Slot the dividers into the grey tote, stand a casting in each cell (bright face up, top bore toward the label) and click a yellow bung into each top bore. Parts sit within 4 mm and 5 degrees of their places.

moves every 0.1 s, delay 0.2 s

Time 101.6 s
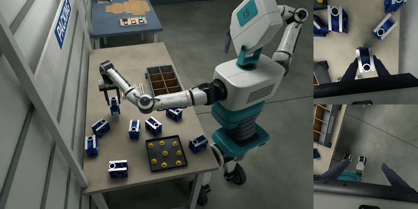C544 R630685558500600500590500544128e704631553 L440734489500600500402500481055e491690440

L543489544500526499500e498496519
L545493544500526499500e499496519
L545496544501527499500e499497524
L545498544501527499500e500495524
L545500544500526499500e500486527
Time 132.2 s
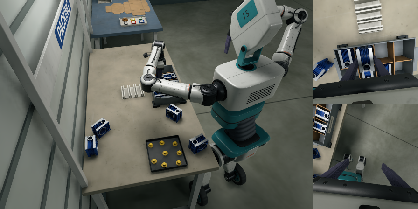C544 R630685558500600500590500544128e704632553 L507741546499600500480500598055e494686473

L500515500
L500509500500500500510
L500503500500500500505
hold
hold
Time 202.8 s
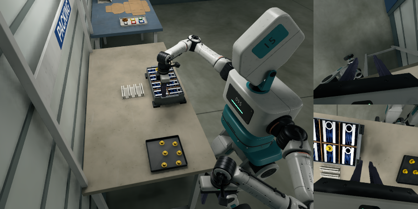C544 R515730498500600501518501402024e562673558 L561731337500600500400500497060e626684305

R502500437499501500500e470484457
R502500437499502500500e473487454
R502501437
R502502437
R502504437499501501500
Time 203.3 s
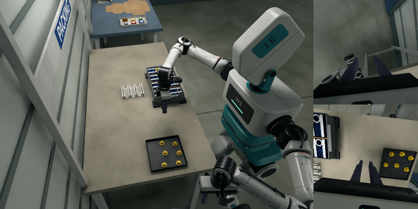C544 R515731463501600501516501401024e543664535 L561731337500600500400500497060e626684305

R502508438
R501513439499501500500
R501519442499501500500
R501527450
R500533461e500513463
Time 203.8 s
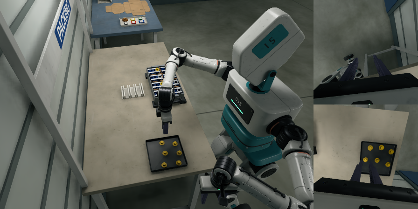C544 R516736426501600501514501401024e533665498 L561731337500600500400500497060e626684305

R499532477e500513478
R499525490
R498514498
hold
hold
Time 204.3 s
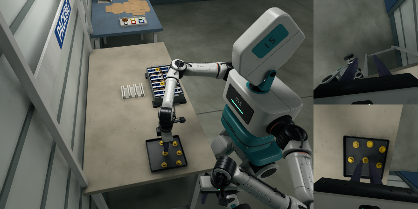C544 R516750414501600501514501401024e532671486 L561731337500600500400500497060e626684305

hold
hold
hold
R500509500
R501519500
R501524500
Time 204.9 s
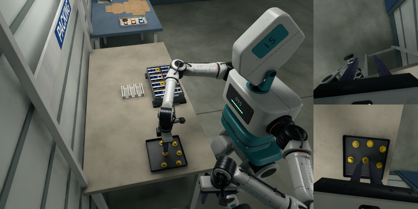C544 R516751414500600500514500401024e532672486 L561731337500600500400500497060e626684305

R501522501
R500515501
R500508500500501500476
R500504500
hold
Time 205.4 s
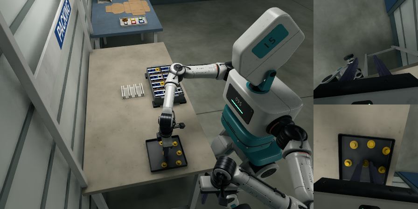C544 R516761414500600500514500401024e532677486 L561731337500600500400500497060e626684305

hold
R500500500500499500500
R500492500
R500481500
R500465502
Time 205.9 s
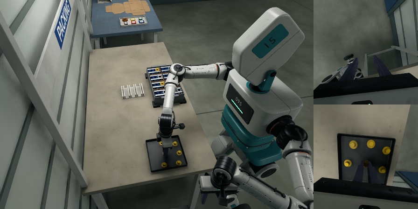C544 R516761414500600500513500401014e532677485 L561731337500600500400500497060e626684305

R500454507
R500453520
R500461534
R500477548500499499500
R500493558
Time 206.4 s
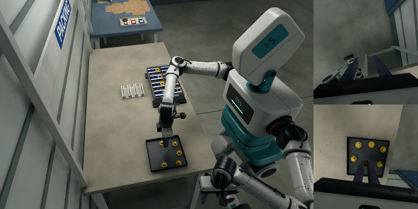C544 R516742418500600500514500401014e532667491 L561731337500600500400500497060e626684305

R499500563501499499500
R499501564501498500500e514500559
R500501564
R500500564501499499500
R499501564501499499500
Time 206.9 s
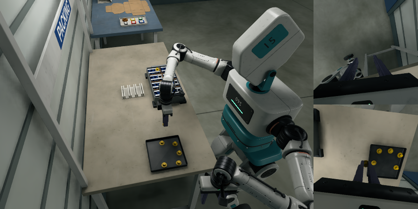C544 R516736449499600499516499401014e537665522 L561731337500600500400500497060e626684305

R499501564501498499500
R500501564
R500502564501499500500
R499502564501499500500
R499502564501499500500
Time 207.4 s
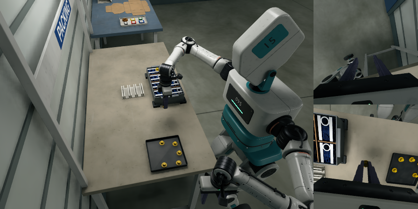C544 R517736484500600499518499402014e553671550 L561731337500600500400500497060e626684305

R499504560501499500500
R499506555
R499507542
R500508527
R500505514
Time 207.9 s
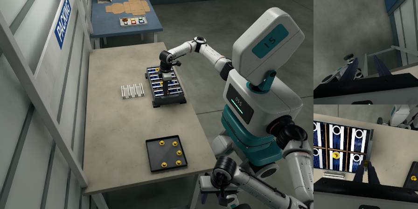C544 R518739520500600499520499402014e577681568 L561731337500600500400500497060e626684305

hold
hold
hold
R500503500
R501507500
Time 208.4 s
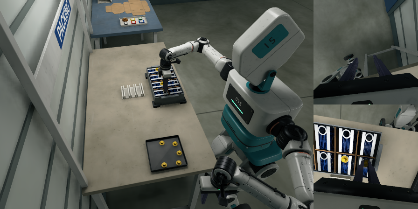C544 R518740525500600500520500402014e578682569 L561731337500600500400500497060e626684305

R501508500
R500508500
R500509500
R500509500
R500510500
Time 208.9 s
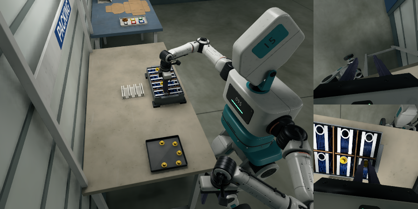C544 R518743525500600500520500402014e579682569 L561731337500600500400500497060e626684305

R500514500
hold
hold
R500508500
R500504500
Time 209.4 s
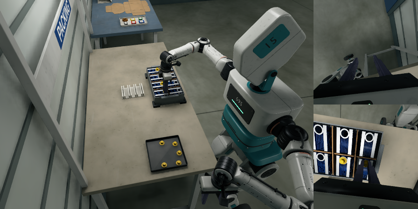C544 R518744525499600500520501402014e579682569 L562731337500600500400500497060e626684305

R500499500
R500496500
hold
hold
R500498500
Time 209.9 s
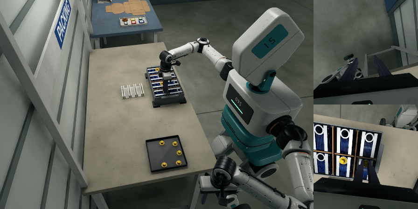C544 R518744525500600500520500402014e579683569 L561731337500600500400500497060e626684305

hold
hold
hold
R500502500
R500505500500500500510
hold
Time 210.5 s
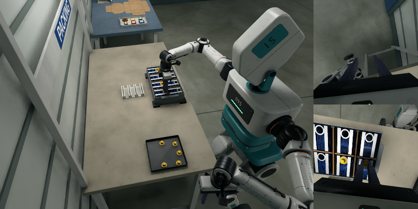C544 R518743525500600500520500402014e579682569 L561731337500600500400500497060e626684305

hold
hold
R500500500
R500492500
R500482498
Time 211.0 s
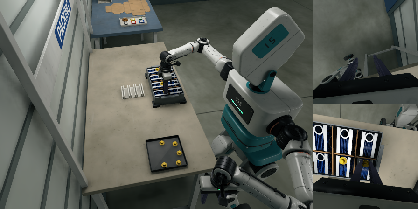C544 R518744525500600500520500402024e579682569 L561731337500600500400500497060e626684305

R499478492
R499478484
R498484468e480486488
R498491452
R497495443500501500500
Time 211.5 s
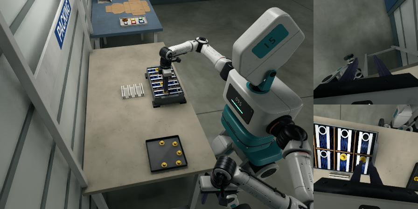C544 R518734517500600500520500402024e573679566 L561731337500600500400500497060e626684305

R498498439
R497499438500502500500
R497499438e464482461
R497500438499501500500e467483457
R497501438499502500500e470488455
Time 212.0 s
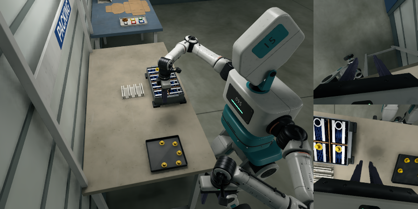C544 R515733488500600501518501402024e556671553 L561731337500600500400500497060e626684305

R497504438e473491452
R497506438499501501500
R497510439499502501500
R497515441
R497524449
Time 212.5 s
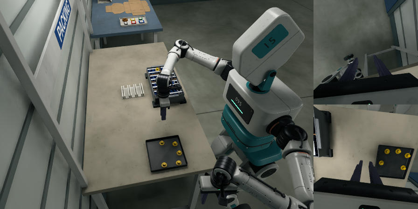C544 R513735453500600501515501401024e539664527 L561731337500600500400500497060e626684305

R497530459499501500500
R497530474
R498525489499500501500
R498514498
R499504500
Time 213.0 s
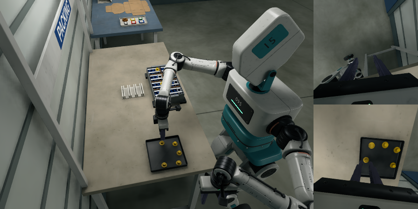C544 R512748431501600501513501401024e532670503 L561731337500600500400500497060e626684305

R499500500
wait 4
R500500501
hold
hold
hold
